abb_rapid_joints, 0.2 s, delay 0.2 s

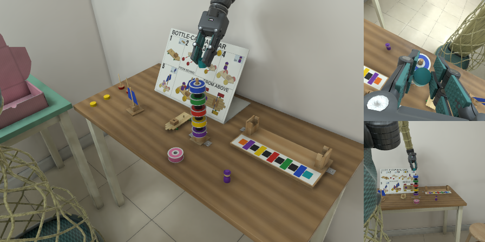R joints 119 -1 -6 78 -9 -84 -18, 726 -314 316, -68 -21 -70, -31 95 1, 29. Torso joints 801. Camera 143 -949 721, 48 64 -61, 76 -64 -7
MoveAbsJ [119.4,-1.1,-6.4,78.4,-9.5,-84.5,-17.9], vmax, fine, tool0;
g_MoveTo 28.6;
Set_torso [801.3];

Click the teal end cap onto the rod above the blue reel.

MoveAbsJ [121.2,-0.5,-7.1,84.5,-10.2,-80.0,-17.9], vmax, fine, tool0;
g_MoveTo 19.2;
